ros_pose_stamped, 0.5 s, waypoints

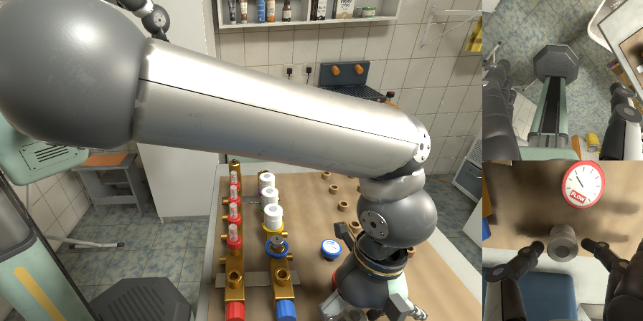R 271 -745 46, 0 0 -100, 83 -55 0, 50, tips 0 -35 145, 23 103 129, 0 33 147, -23 101 131. L 408 -47 239, 0 0 -100, 0 -100 0, 126, tips 0 76 145, 23 -74 147, 0 -74 147, -23 -74 147. Base. Camera 6 -770 482, 60 61 -52, 69 -72 -4
right_pose: {position: {x: 0.2712, y: -0.7453, z: 0.0462}, orientation: {x: 0.881, y: 0.472, z: 0.001, w: 0.002}}
right_gripper: {position: 0.0497}
right_thumb: {thumb_x: 0.0000, thumb_y: -0.0347, thumb_z: 0.1449}
right_index: {index_x: 0.0230, index_y: 0.1025, index_z: 0.1293}
right_middle: {middle_x: 0.0000, middle_y: 0.0327, middle_z: 0.1466}
right_ring: {ring_x: -0.0230, ring_y: 0.1006, ring_z: 0.1310}
left_pose: {position: {x: 0.4083, y: -0.0470, z: 0.2387}, orientation: {x: -1.000, y: 0.000, z: 0.001, w: 0.001}}
left_gripper: {position: 0.1261}
left_thumb: {thumb_x: 0.0000, thumb_y: 0.0757, thumb_z: 0.1449}
left_index: {index_x: 0.0230, index_y: -0.0741, index_z: 0.1465}
left_middle: {middle_x: 0.0000, middle_y: -0.0741, middle_z: 0.1465}
left_ring: {ring_x: -0.0230, ring_y: -0.0741, ring_z: 0.1465}
base: {forward: 0.0000, left: 0.0000, turn_left: 0.000}

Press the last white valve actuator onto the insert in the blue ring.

right_pose: {position: {x: 0.2715, y: -0.7451, z: 0.0464}, orientation: {x: 0.881, y: 0.472, z: 0.001, w: 0.002}}
right_gripper: {position: 0.0302}
right_thumb: {thumb_x: 0.0000, thumb_y: -0.0232, thumb_z: 0.1435}
right_index: {index_x: 0.0230, index_y: 0.1020, index_z: 0.1297}
right_middle: {middle_x: 0.0000, middle_y: 0.0185, middle_z: 0.1442}
right_ring: {ring_x: -0.0230, ring_y: 0.1026, ring_z: 0.1289}
left_pose: {position: {x: 0.4084, y: -0.0472, z: 0.2387}, orientation: {x: -1.000, y: 0.000, z: 0.001, w: 0.001}}
base: {forward: -0.0001, left: 0.0000, turn_left: 0.000}
